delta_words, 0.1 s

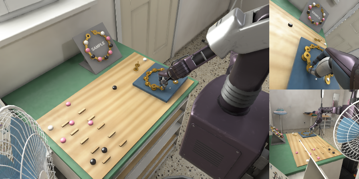R 134 740 752, 0 100 0, -45 0 89, 0, tips 13 29 104, 14 46 106, 5 38 52, -9 36 47, -18 35 43. Base. Camera 793, 0 71 70, 100 0 0

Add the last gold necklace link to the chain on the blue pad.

R down 6 close 1t501510497i502489496m500500500r500500500l500500500 B500500500
